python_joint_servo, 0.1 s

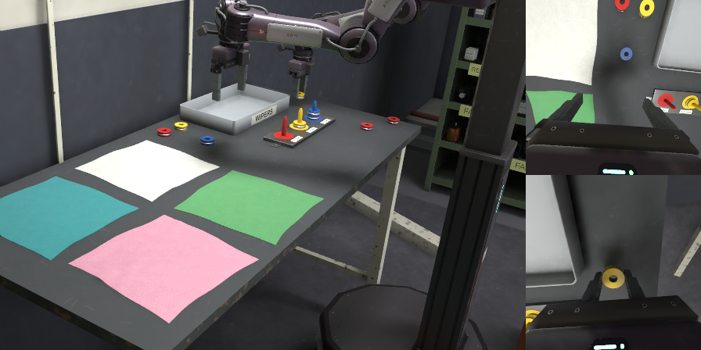R joints 29 2 3 42 -1 -71 -2, 571 -258 43, 0 0 -100, -1 -100 0, 39. L joints 22 -4 24 77 -65 -103 44, 523 266 185, 0 0 -100, 0 -100 0, 110. Torso joints 942. Base. Camera -303 1568 671, 43 -80 -43, -86 -51 8
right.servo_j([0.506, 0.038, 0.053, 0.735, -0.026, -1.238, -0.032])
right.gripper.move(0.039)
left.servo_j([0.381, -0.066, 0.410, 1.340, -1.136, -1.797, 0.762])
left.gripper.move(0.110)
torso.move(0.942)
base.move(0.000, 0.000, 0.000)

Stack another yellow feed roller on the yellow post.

right.servo_j([0.421, 0.024, 0.046, 0.982, -0.024, -1.401, -0.021])
right.gripper.move(0.030)
left.servo_j([0.381, -0.065, 0.410, 1.340, -1.136, -1.796, 0.763])
